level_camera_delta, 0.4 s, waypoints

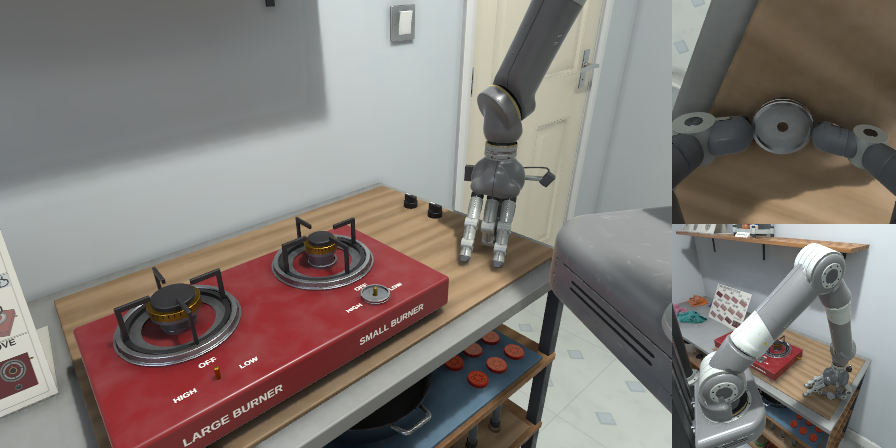R 303 456 842, -1 100 -2, -45 -3 -89, 40, tips 0 -33 158, 30 122 159, 0 30 160, -30 121 160. Base. Camera 1289, -3 43 90, 100 6 0

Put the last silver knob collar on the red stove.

R500501500500500500482t500504499i500488509m500494498r500488509 B500500500
